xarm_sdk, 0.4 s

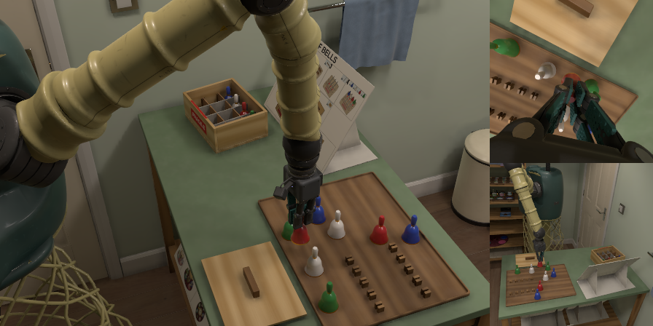R 580 -426 125, 0 0 -100, 26 97 0, 8. Base. Camera -190 -1130 1125, 51 59 -62, 74 -67 -4
arm.set_servo_cartesian([580.3, -426.4, 125.0, 180.0, 0.2, 165.2])
arm.set_gripper_position(62)
base.move(0.0, 0.0, 0.0)

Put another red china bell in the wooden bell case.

arm.set_servo_cartesian([604.0, -366.2, 189.9, 180.0, 0.1, 165.2])
arm.set_gripper_position(48)
